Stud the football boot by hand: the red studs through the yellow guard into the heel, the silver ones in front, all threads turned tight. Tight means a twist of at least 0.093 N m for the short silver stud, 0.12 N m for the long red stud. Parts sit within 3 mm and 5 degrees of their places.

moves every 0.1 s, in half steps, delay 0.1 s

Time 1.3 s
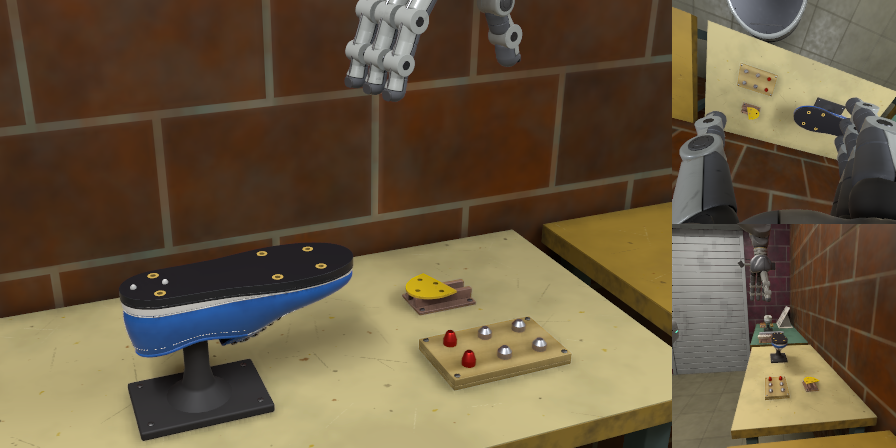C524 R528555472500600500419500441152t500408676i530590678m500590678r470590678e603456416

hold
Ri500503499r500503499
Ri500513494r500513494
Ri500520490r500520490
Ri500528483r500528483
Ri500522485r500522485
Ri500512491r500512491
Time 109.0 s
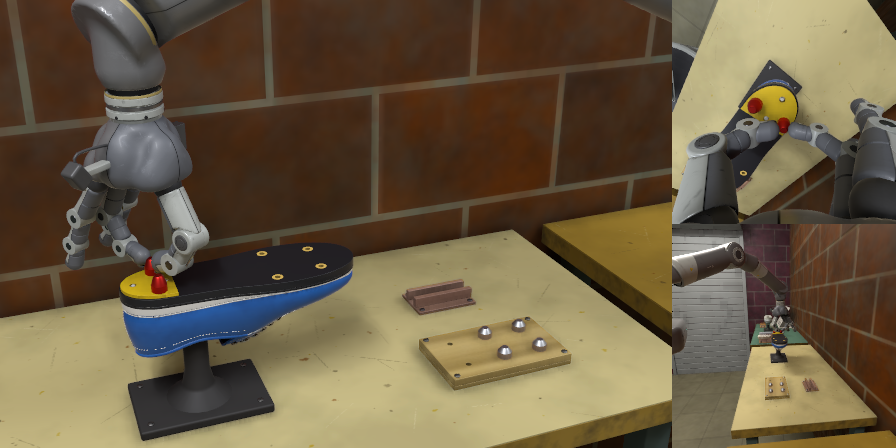C524 R447613471500600500413500549011t500482658i530595676m500516661r470605672e535510440

R500500500500396500500t500499500i500504498r500503498
R500500500500396500500i500513494r500510493
R500498500500398500500t500501500i500521488r500514490
R500498500500398500500m500500499r500513490
R502500499500398500500i500514491
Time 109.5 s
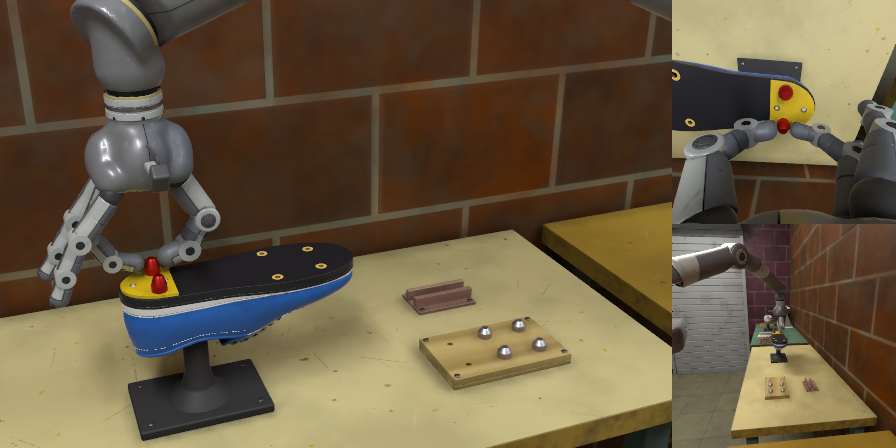C524 R447613471500600500411500454015t500480658i530607670m500518661r470613667e537511445

R502500499500398500500i500509493r500505496
R500500500500400500500i500507494r500505496
R500500500500418500500i500503497e507508521
R501500502500458500500i500505496r500505496
R500500500500488500500
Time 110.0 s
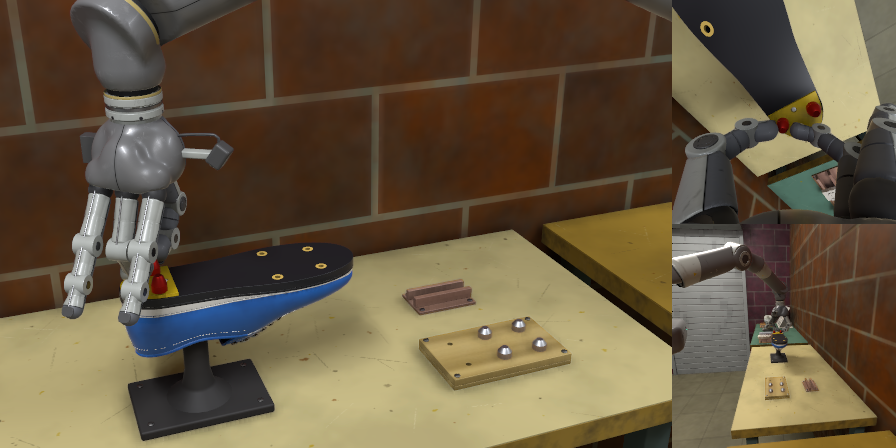C524 R447613471500600500483500401014t500480658i530619662m500518660r470622660e538512450

hold
Rr500502498
R503500501500508500500t500505499i500501499m500495500r500502498
R503500501500520500500
R500500500500542500500t500505500m500495500e496496486
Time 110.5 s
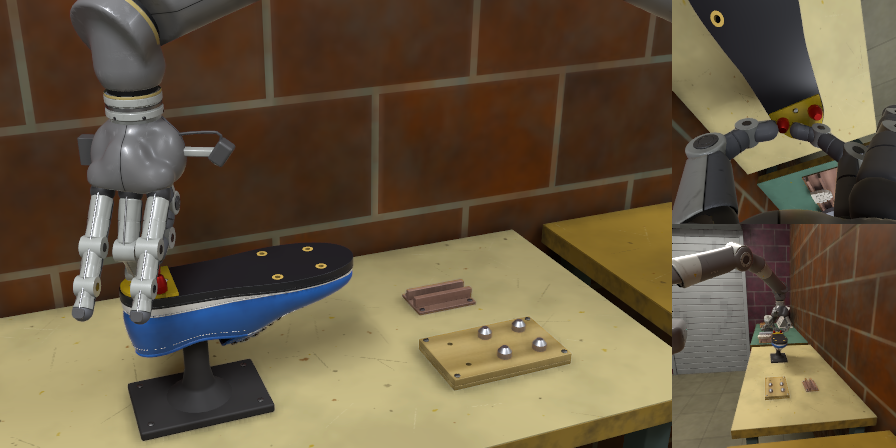C524 R447613471500600500486500401013t500481658i530624657m500517660r470623659e539512450

R499500498500574500500t500501499m500497498
R499500498500596500500t500508494i500496503m500486491r500499500e490494474
R500500500500602500500t500515490i500493506m500476484r500496503
R498500501500602500500t500518488i500493506m500472481r500493506
R500498500500604500500i500492506r500494505
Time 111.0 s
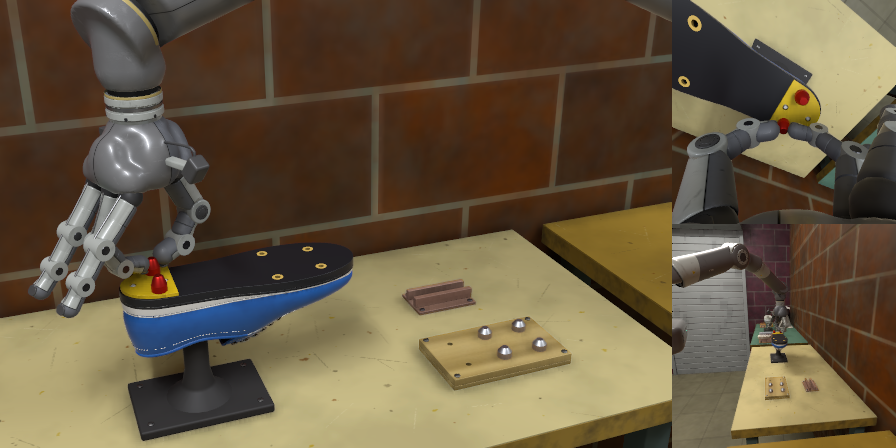C524 R447613471500600500425500434010t500482658i530621660m500515660r470618663e537511445

R500500500500604500500t500519487i500492506m500471480r500495503
R501500502500604500500i500492506r500495503
R501500502500604500500i500492505
R502500504500604500500t500519487i500492505r500501499
R501500502500602500500i500493504
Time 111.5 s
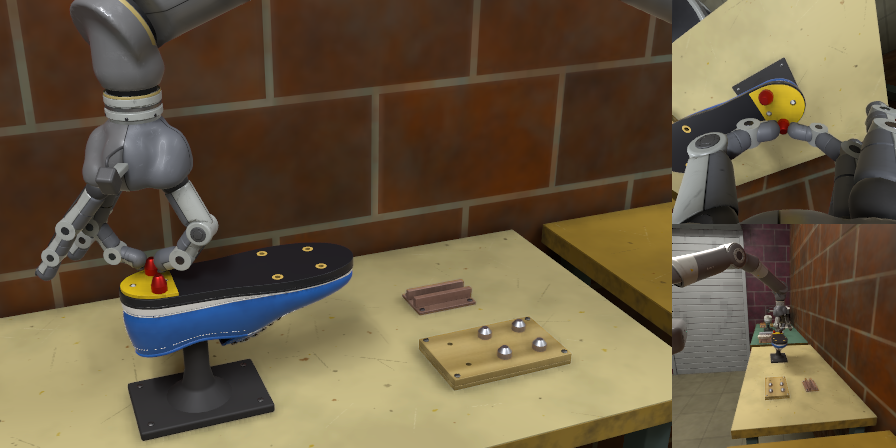C524 R447613471500600500403500526009t500482659i530610669m500515660r470604673e535511440

R500500500500568500500i500492504
R499500498500526500500
Ri500494503r500505497
Ri500494503
Rt500517489i500496502m500475483
